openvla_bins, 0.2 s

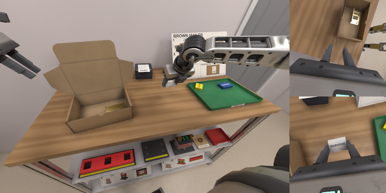R 124 -66 507, -11 37 92, 97 -16 18, 54. L -399 -87 369, 43 58 69, 32 62 -72, 34. Base. Head -22 40. Camera 1233, 0 -77 -64

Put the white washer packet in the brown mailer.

84 130 121 128 121 123 102 128 128 128 128 128 128 78 128 128 128 128 128
